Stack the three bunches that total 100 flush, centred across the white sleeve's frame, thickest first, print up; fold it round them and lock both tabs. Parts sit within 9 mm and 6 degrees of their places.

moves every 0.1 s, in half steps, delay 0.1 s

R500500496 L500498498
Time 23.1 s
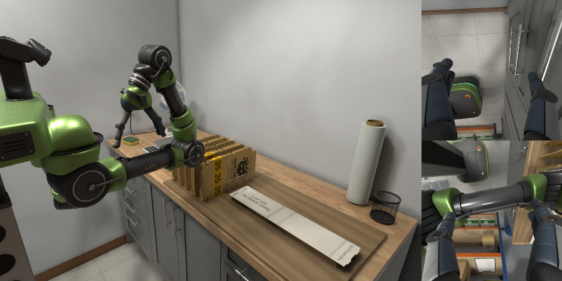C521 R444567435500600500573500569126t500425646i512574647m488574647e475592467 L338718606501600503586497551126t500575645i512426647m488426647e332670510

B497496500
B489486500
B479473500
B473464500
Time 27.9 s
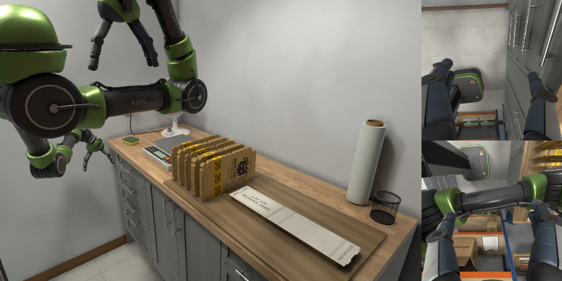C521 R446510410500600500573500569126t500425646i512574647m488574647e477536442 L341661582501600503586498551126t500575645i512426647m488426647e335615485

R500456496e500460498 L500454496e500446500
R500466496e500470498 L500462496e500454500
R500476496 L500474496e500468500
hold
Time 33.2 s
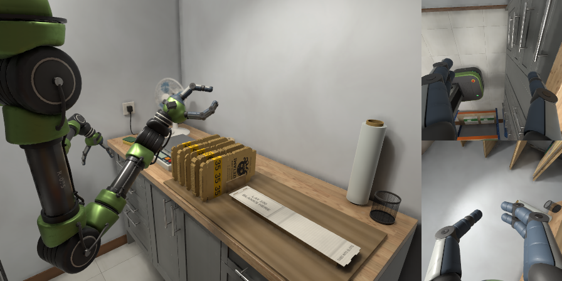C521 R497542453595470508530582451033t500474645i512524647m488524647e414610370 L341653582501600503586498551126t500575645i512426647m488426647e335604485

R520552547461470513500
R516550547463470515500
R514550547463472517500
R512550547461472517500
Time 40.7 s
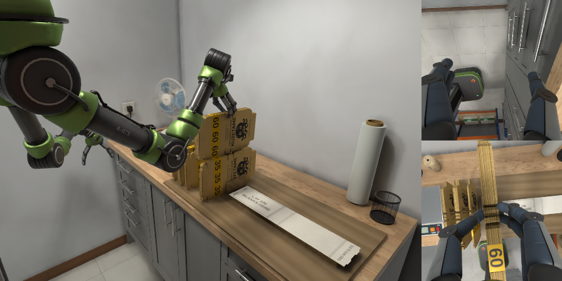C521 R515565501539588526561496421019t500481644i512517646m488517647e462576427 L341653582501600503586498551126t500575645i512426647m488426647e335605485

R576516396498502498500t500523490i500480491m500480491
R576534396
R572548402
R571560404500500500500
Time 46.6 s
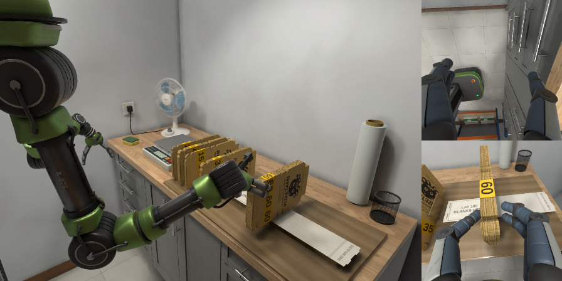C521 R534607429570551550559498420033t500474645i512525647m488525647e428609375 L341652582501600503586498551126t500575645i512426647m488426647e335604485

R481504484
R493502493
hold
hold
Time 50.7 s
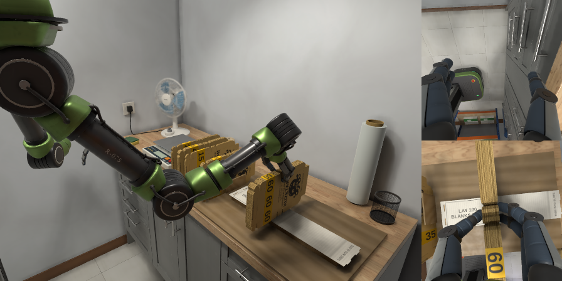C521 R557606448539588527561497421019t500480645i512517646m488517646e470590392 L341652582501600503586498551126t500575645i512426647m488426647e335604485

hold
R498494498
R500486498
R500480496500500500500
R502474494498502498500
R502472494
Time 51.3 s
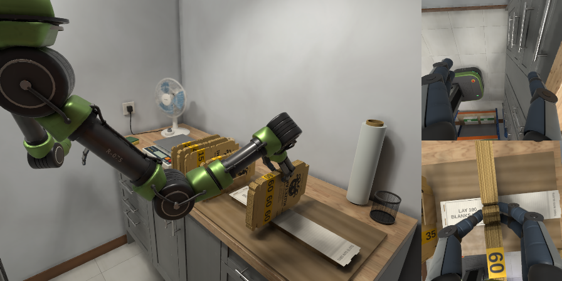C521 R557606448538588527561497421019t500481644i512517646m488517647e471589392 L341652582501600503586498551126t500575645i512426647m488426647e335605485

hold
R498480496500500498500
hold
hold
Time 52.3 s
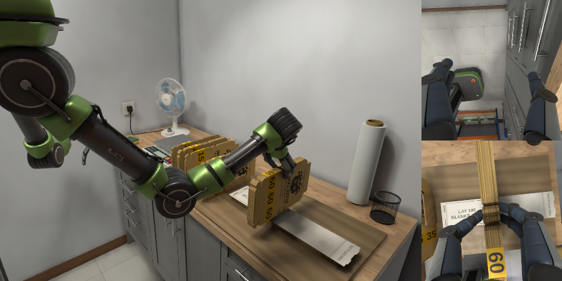C521 R557603448540588526561496421019t500481644i512517646m488517647e472588392 L341652582501600503586498551126t500575645i512426647m488426647e335604485

hold
hold
R496504498
R496514498
R496518496
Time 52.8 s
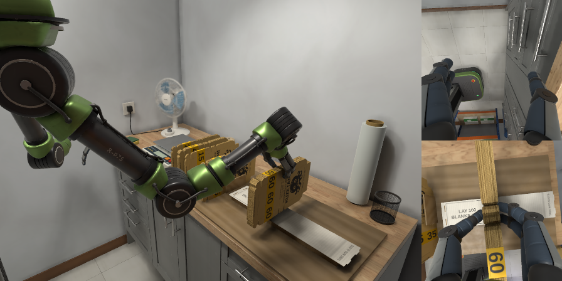C521 R557603448540588526561496421019t500481644i512517646m488517647e471589393 L341652582501600503586498551126t500575645i512426647m488426647e335604485

R496514498
hold
hold
hold
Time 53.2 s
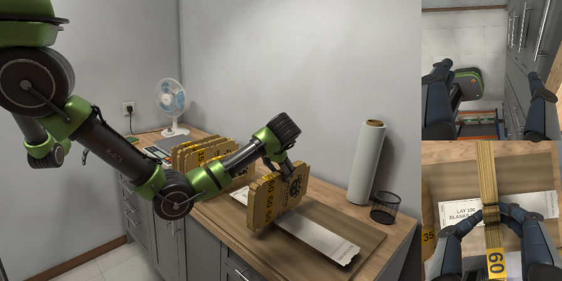C521 R557606448540588526561496421019t500481644i512517646m488517647e470590392 L341652581501600503586498551126t500575645i512426647m488426647e335604485

hold
R498502498t500512496i500490497m500489497
Rt500499500i500499500m500499500
Rt500498500i500501500m500501500
Rt500497500i500503500m500503500
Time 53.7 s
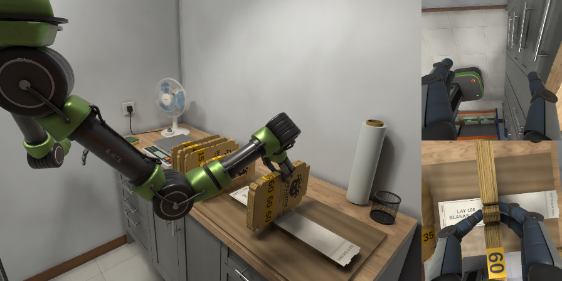C521 R557606448540588526561496421022t500479645i512518647m488518647e470590392 L341652581501600503586498551126t500575645i512426647m488426647e335604485

Rt500497500i500504500m500504500
Rt500497500
Rt500499500
Ri500503499m500504499
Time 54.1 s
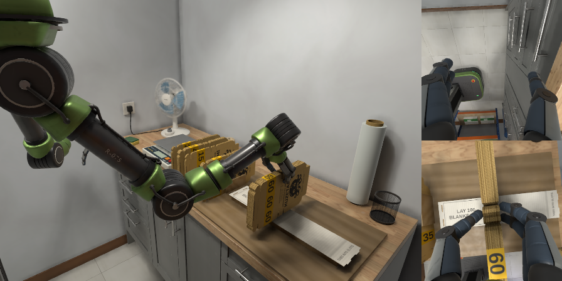C521 R557607448540588526561496421029t500476645i512522647m488522647e470590392 L341653582501600503586498551126t500575645i512426647m488426647e335604485

Rt500500501i500503500
Rt500499501
R496498494502500498500m500501500
R489498489504500494500t500499500
R476500478509500487500
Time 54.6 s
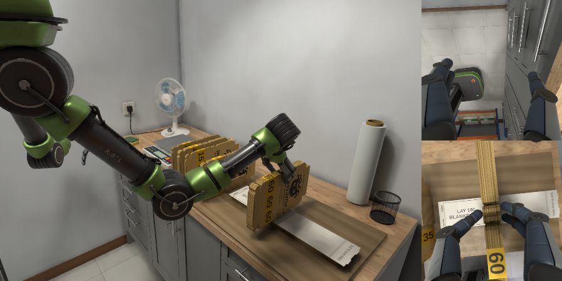C521 R557607448540588526561496421032t500475646i512524647m488525646e470590392 L341652582501600503586498551126t500575645i512426647m488426647e335604485

R459502465516500481500
R444502454522500472500
R434502447526500468500
R429502443527500466500
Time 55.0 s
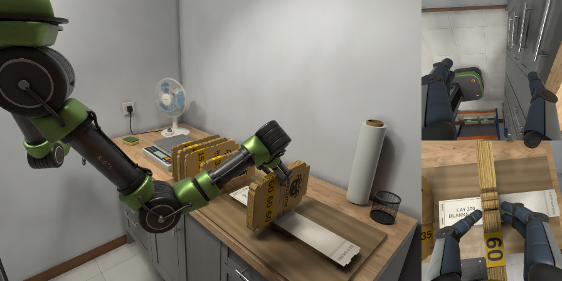C521 R552607443548581533560496420033t500475645i512524647m488525646e460597387 L341653582501600503586498551126t500575645i512426647m488426647e335604485

R429504443529500466500
R429504443529500466500
R431504443529500464500
R438502449526500468500
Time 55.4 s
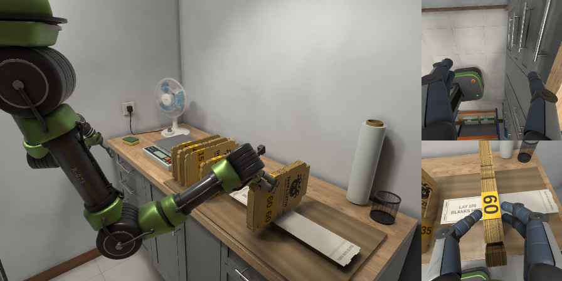C521 R540607434563563545560497420033t500474645i512524647m488525646e439607378 L341652581501600503586498551126t500575645i512426647m488426647e335604485

R448502458520500474500
R466500471515500483500
hold
R493500493504500496500
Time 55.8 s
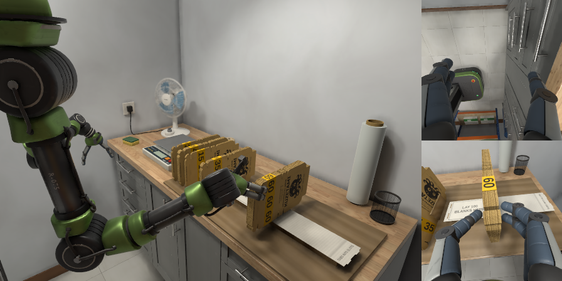C521 R531607427572546552559498420033t500474645i512524647m488525646e421610373 L341652581501600503586498551126t500575645i512426647m488426647e335604485

hold
hold
hold
hold
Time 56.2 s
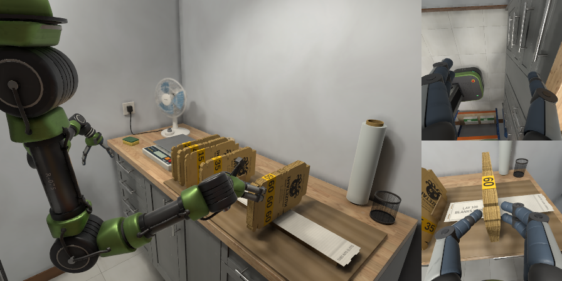C521 R530607426573544552559498419033t500474645i512524647m488525646e419610373 L341652582501600503586498551126t500575645i512426647m488426647e335604485

hold
R500502498
hold
R502502498
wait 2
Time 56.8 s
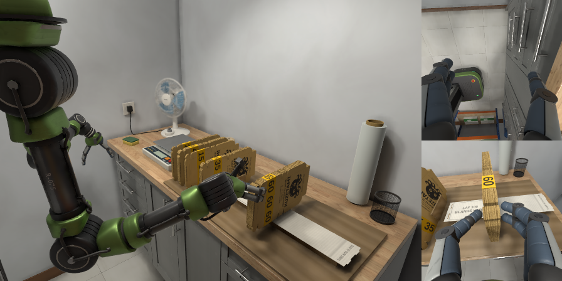C521 R531608426573544552559498419033t500474645i512524647m488525646e419610373 L341653582501600503586498551126t500575645i512426647m488426647e335604485

hold
Rt500505500i500495500m500496500
hold
Ri500495500m500495500
Rt500505500i500495500m500495500
Rt500505500i500495500
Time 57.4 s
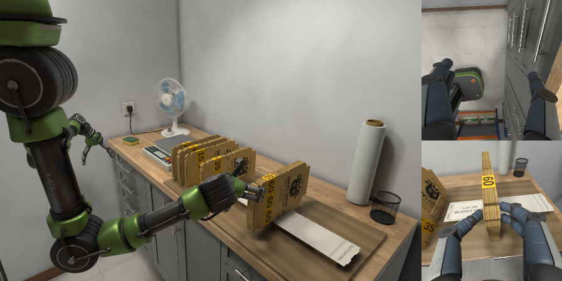C521 R531608426573544552559498419025t500479645i512520647m488521646e419610373 L341652582501600503586498551126t500575645i512426647m488426647e335604485

Rt500499500i500499500m500495500
Rt500505498i500495498m500496499
Rt500515494i500488495m500490496
Rt500525488i500482492m500484493
Rt500525488i500481492m500482492
R498498496i500481492
Ri500480492
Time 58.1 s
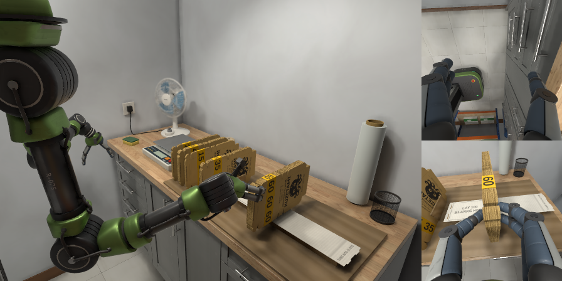C521 R531608426573544552559498419019t500482644i512518646m488518646e419610373 L341652582501600503586498551126t500575645i512426647m488426647e335604485

R496498498498500498500
R492498505496500496500
R483498513489500491500
R474498526481500484500
R467502537472500478500
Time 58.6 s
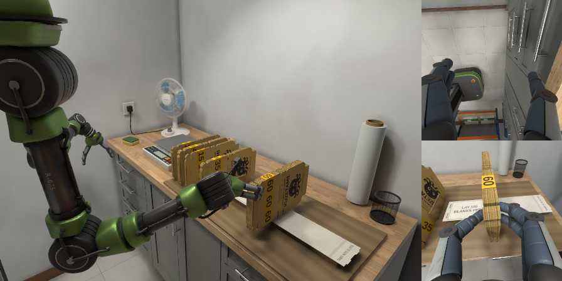C521 R529608428575544550559493419019t500482644i512518646m488518646e418610373 L341652582501600503586498551126t500575645i512426647m488426647e335604485

R461504543468500474500
R459508543466500473500
R461512543466500473500
R461516543466500473500
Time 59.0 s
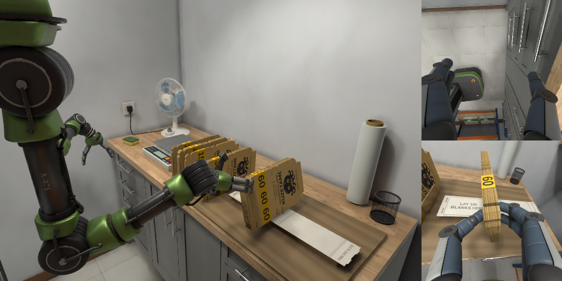C521 R523609435581541542556469423019t500482644i512518646m488518646e412610372 L341653582501600503586498551126t500575645i512426647m488426647e335604485

R463520543466500473500
R463524541466498473500
R465528539466498473500
R467530539466500473500
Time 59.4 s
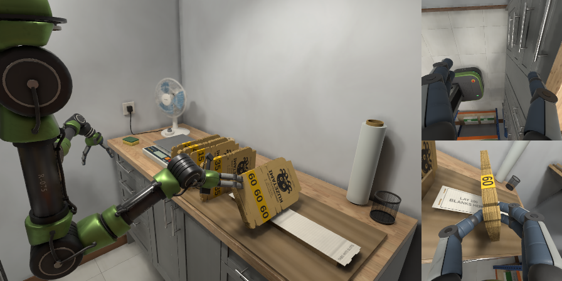C521 R517612443587535534549445432019t500482644i512517646m488518646e408610368 L341653582501600503586498551126t500575645i512426647m488426647e335604485

R469534537466500471500
R471536534466500471500
R471540532466500473500
R472542530466496477500
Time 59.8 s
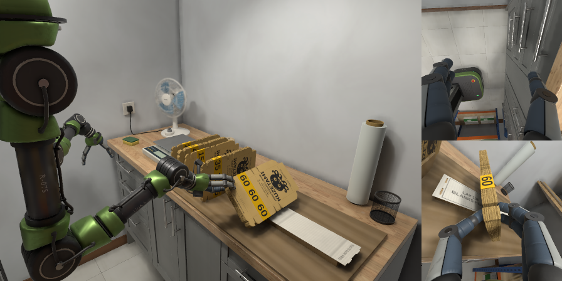C521 R512618449592526528537425446019t500482644i512517646m488518646e407610365 L341653582501600503586498551126t500575645i512426647m488426647e335604485

R474544528463492485500
R478546526461490493500
R480548524460488497500
R482550520460490501500i500482493m500481492
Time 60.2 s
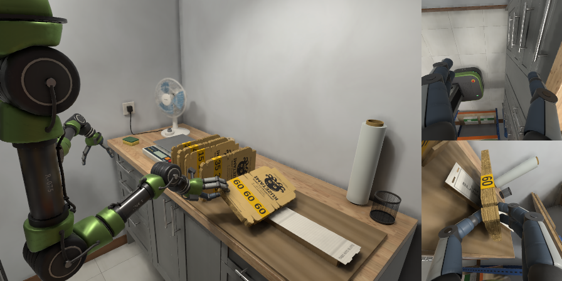C521 R508626455594523526531411467019t500481645i512516646m488518646e409610365 L341653582501600503586498551126t500575645i512426647m488426647e335604485

R483554517458490503500
R487554515458492503500i500485495m500483494
R489554511460494503500
R493546507466498505500
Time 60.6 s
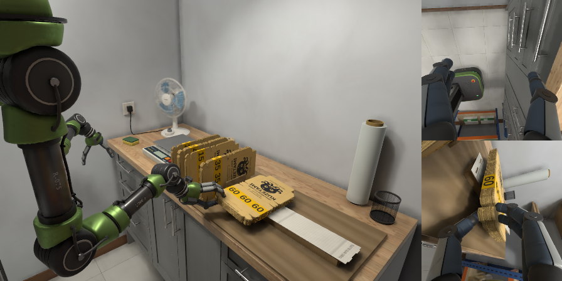C521 R505636458592529525532406492019t500478646i512514644m488516644e413610369 L341653582501600503586498551126t500575645i512426647m488426647e335604485

R494536502474500506500t500527487i500488496m500485495
R496522500484500505500
R498512498
Rt500528487m500488497
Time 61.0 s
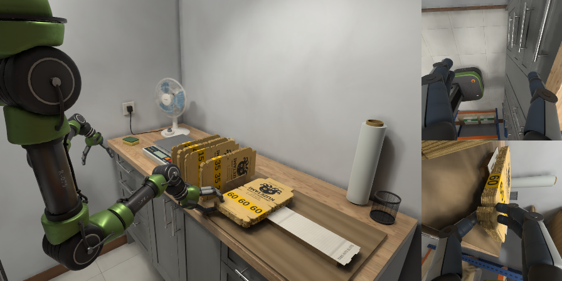C521 R505642459592533521532405506020t500478646i512514644m488515643e415610373 L341653582501600503586498551126t500575645i512426647m488426647e335604485

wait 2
Rt500515495i500493499m500494499
Rt500500499i500499500m500499500
Rt500499500i500501500m500501500
Rt500498499i500503500m500503500
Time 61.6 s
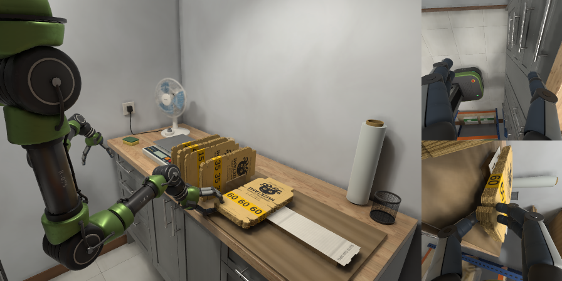C521 R504642459592533521533406506023t500475647i512515644m488515644e415610373 L341653582501600503586498551126t500575645i512426647m488426647e335604485

Rt500498499i500504500m500504500
hold
Rm500501500
hold
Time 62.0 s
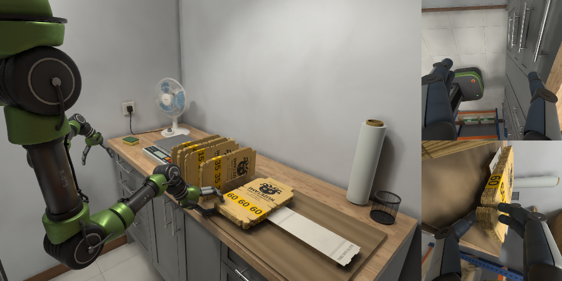C521 R504642459592534521534406507029t500473646i512519644m488519644e416610374 L341653582501600503586498551126t500575645i512426647m488426647e335604485

R496498494
R489498491
R479498484
R464498473
R455492467502502502500
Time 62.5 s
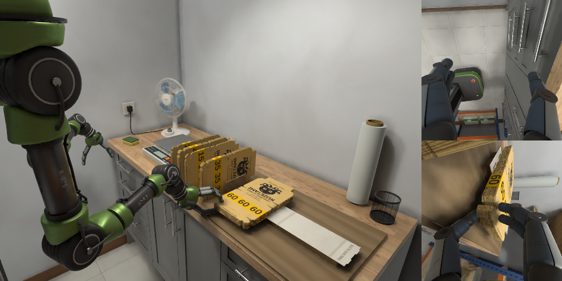C521 R503642458592535521534406507029t500472646i512519644m488518644e415610373 L341653582501600503586498551126t500575645i512426647m488426647e335604485

R455482467506504505500
R466466475511508511500t500501500i500503501m500502501
R479450484518514519500i500504502m500504502
R491436493524518524500i500504502m500505502
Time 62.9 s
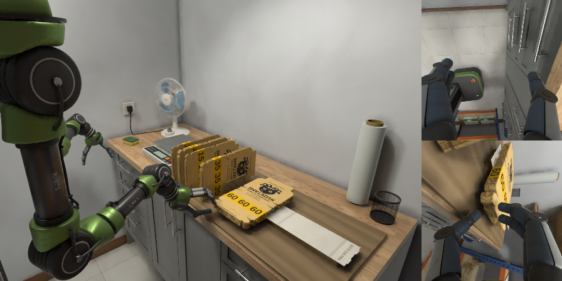C521 R496639453591537520537407503029t500473646i512519645m488519644e412610366 L340652582501600503586498551126t500575645i512426647m488426647e335604485

R498428496528520528500t500501500i500503501
R502424498528522530500m500503501
R502424498528522530500i500502500
R502424498528522530500
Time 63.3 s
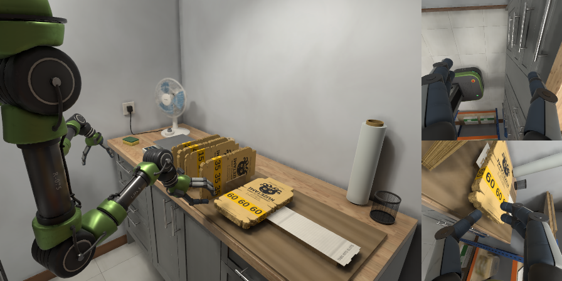C521 R495628452586548516550415485033t500474646i512523646m488523646e413610369 L341653582501600503586498551126t500575645i512426647m488426647e335604485

R502424498528522530500
R500424500528522530500
R500428506528522528500
R499432516528522528500
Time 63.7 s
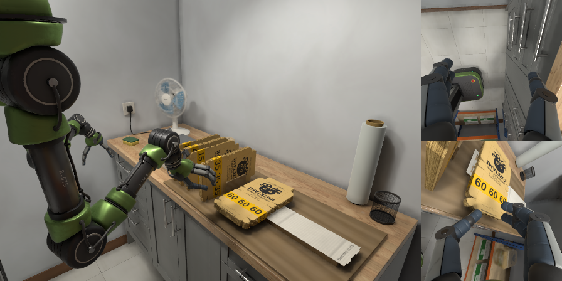C521 R494616453579560514561429465033t500474646i512525646m488524646e417610376 L341653582501600503586498551126t500575645i512426647m488426647e335604485

R497436532528520528500
R494440553526520526500
R492448573524518524500
R489454593524518524500
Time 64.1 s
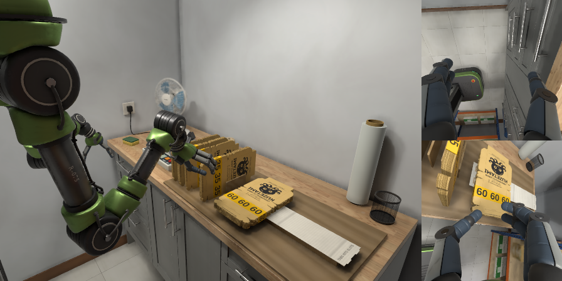C521 R494605458570570516566447447034t500474646i512525646m488524646e424609385 L341653582501600503586498551126t500575645i512426647m488426647e335604485

R487460609522516522500
R486462620522516522500
R484464624522514522500
R482470626522514520500
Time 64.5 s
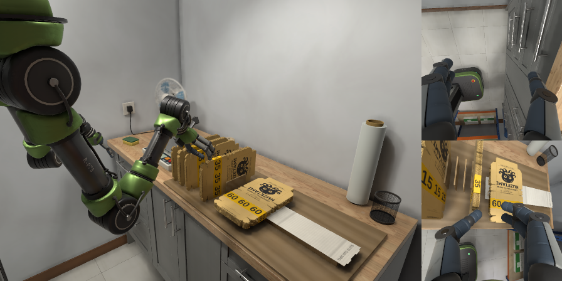C521 R492598476562577518565463434034t500474646i512525646m488524646e432605399 L341653582501600503586498551126t500575645i512426647m488426647e335604485

R482476626520512518500
R480488626517512517500
R476496626515510513500
R474506624513508511500
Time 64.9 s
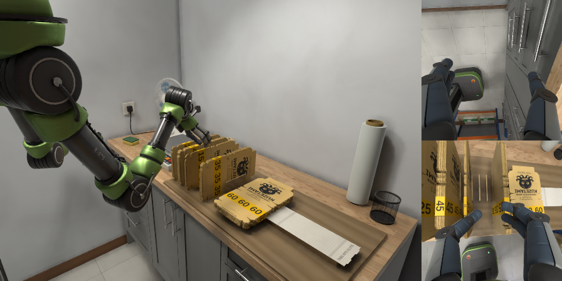C521 R489594498554581522563478425034t500474646i512525646m488524646e437598413 L341653582501600503586498551126t500575645i512426647m488426647e335604485

R472514625511506509500
R472520625511506507500
R470522627511504507500
R473520615511504507500
